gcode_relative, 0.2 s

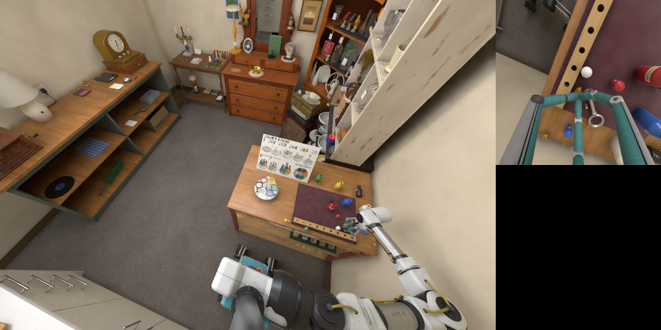R 498 -492 865, 0 0 -100, 100 -3 0, 0, tips 0 -6 199, 5 3 198, -6 3 198. Base. Camera 43 13 1971, 51 21 -83, 37 -93 -1

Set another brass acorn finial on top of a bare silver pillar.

G91 G1 X0.3 Y0.2 Z-1.2 A0.3 B0.0 C-0.4 S4.2
M100 (thumb) 0.0 -4.2 1.4
M100 (index) 5.1 3.1 1.3
M100 (middle) -3.3 2.1 1.3
